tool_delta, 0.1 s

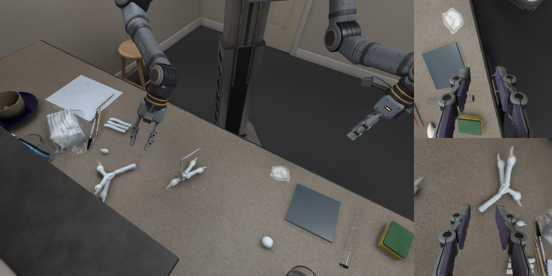R -204 623 480, -39 83 -40, -92 -36 16, 36. L 477 557 482, -30 95 -1, 69 22 69, 36. Camera 1535, 2 78 63, 100 -2 0

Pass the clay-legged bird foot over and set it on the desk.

R476498505507494497500 L500500500
